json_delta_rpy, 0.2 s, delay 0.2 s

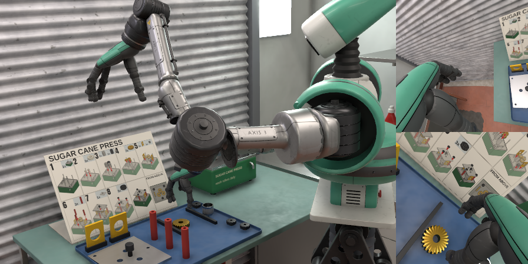R 527 -191 85, 1 1 -100, 91 -41 1, 68, tips 15 5 124, 24 89 125, 7 89 126, -10 40 66, -22 39 60. L 505 208 526, 0 0 -100, -100 0 0, 96, tips 15 12 123, 21 -106 124, 4 -106 125, -13 -107 122, -28 -104 102. Base. Camera -48 1209 739, 33 -91 -26, -94 -33 -4

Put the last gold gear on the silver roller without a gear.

{"right": {"position": {"x": -0.5, "y": 1.2, "z": -5.3}, "rotation": {"roll": -0.1, "pitch": -0.1, "yaw": 0.0}, "grip": 0.72}}
